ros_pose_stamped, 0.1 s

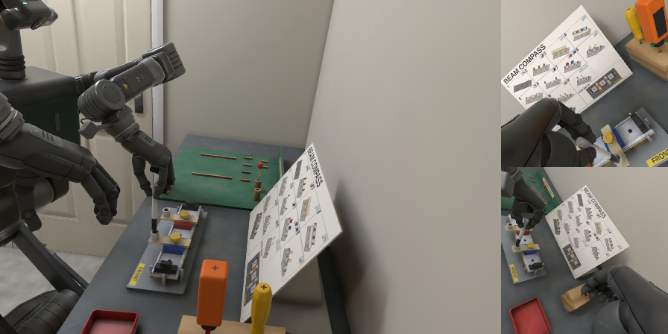R 519 -351 311, 0 0 -100, 64 77 0, 64, tips 14 7 124, 21 86 126, 4 87 125, -13 87 122, -27 89 109. L 472 -73 192, 3 1 -100, -97 -26 -3, 2, tips 16 -38 124, 24 -55 126, 6 -56 125, -10 -43 56, -22 -42 51. Base. Camera 846 -651 593, -23 87 -43, 94 31 11
right_pose: {position: {x: 0.5186, y: -0.3513, z: 0.3113}, orientation: {x: 0.338, y: 0.941, z: 0.001, w: 0.000}}
right_gripper: {position: 0.0643}
right_thumb: {thumb_x: 0.0144, thumb_y: 0.0071, thumb_z: 0.1244}
right_index: {index_x: 0.0209, index_y: 0.0861, index_z: 0.1259}
right_middle: {middle_x: 0.0038, middle_y: 0.0866, middle_z: 0.1255}
right_ring: {ring_x: -0.0128, ring_y: 0.0871, ring_z: 0.1215}
right_little: {little_x: -0.0271, little_y: 0.0890, little_z: 0.1089}
left_pose: {position: {x: 0.4719, y: -0.0728, z: 0.1919}, orientation: {x: -0.793, y: 0.609, z: -0.008, w: 0.015}}
left_gripper: {position: 0.0024}
left_thumb: {thumb_x: 0.0158, thumb_y: -0.0379, thumb_z: 0.1243}
left_index: {index_x: 0.0236, index_y: -0.0549, index_z: 0.1259}
left_middle: {middle_x: 0.0064, middle_y: -0.0556, middle_z: 0.1249}
left_ring: {ring_x: -0.0103, ring_y: -0.0430, ring_z: 0.0561}
left_little: {little_x: -0.0219, little_y: -0.0415, little_z: 0.0513}
base: {forward: 0.0000, left: 0.0000, turn_left: 0.000}

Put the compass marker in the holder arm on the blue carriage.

right_pose: {position: {x: 0.5183, y: -0.3518, z: 0.3113}, orientation: {x: 0.338, y: 0.941, z: 0.001, w: 0.001}}
right_gripper: {position: 0.0640}
right_thumb: {thumb_x: 0.0147, thumb_y: 0.0067, thumb_z: 0.1243}
right_index: {index_x: 0.0209, index_y: 0.0860, index_z: 0.1259}
right_middle: {middle_x: 0.0038, middle_y: 0.0867, middle_z: 0.1255}
right_ring: {ring_x: -0.0128, ring_y: 0.0872, ring_z: 0.1215}
right_little: {little_x: -0.0275, little_y: 0.0890, little_z: 0.1090}
left_pose: {position: {x: 0.4702, y: -0.0732, z: 0.1851}, orientation: {x: -0.793, y: 0.609, z: -0.019, w: 0.031}}
left_gripper: {position: 0.0000}
left_thumb: {thumb_x: 0.0172, thumb_y: -0.0483, thumb_z: 0.1210}
left_index: {index_x: 0.0219, index_y: -0.0481, index_z: 0.1235}
left_middle: {middle_x: 0.0061, middle_y: -0.0504, middle_z: 0.1226}
left_ring: {ring_x: -0.0106, ring_y: -0.0426, ring_z: 0.0557}
left_little: {little_x: -0.0213, little_y: -0.0410, little_z: 0.0521}
